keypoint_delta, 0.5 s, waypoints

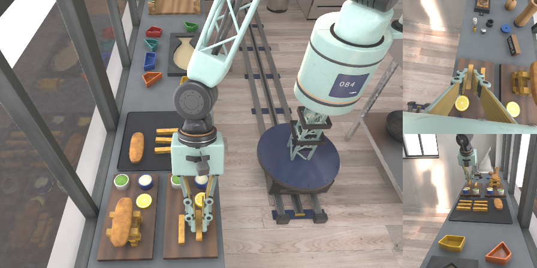R -3 720 306, 2 89 -45, -100 0 -3, 15. Camera 793, 0 76 64, 100 -1 0

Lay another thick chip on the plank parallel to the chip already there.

R500524498495500500504500501
